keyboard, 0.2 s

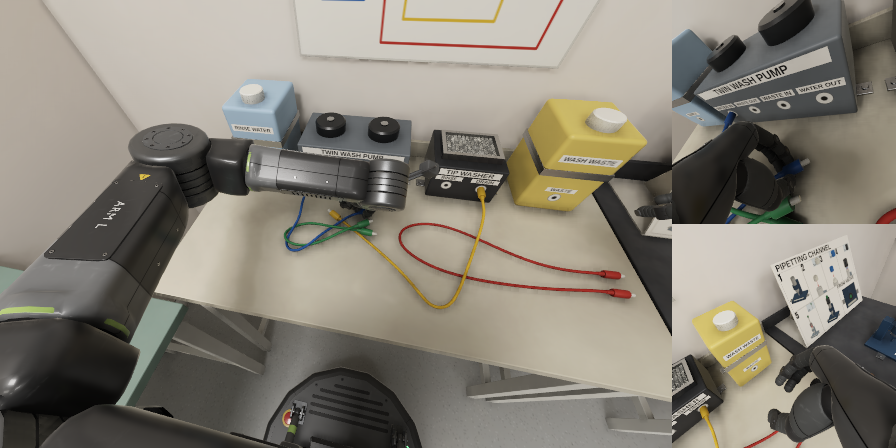R 438 272 222, -31 76 56, 93 13 34, 29, tips 15 25 124, 24 69 125, 6 69 125, -10 41 66, -22 39 60. L 53 467 385, 7 100 4, 40 1 -92, 8, tips 16 -38 122, 23 -63 126, 6 -60 124, -10 -41 57, -22 -41 51. Base. Head 12 46. Camera 483, -2 80 60, 100 3 0

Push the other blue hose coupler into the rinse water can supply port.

R> w1 x1 L> a9 r29 s10 e5 x8 thumb -1 2 2 index 1 0 0 ring -1 -1 -1
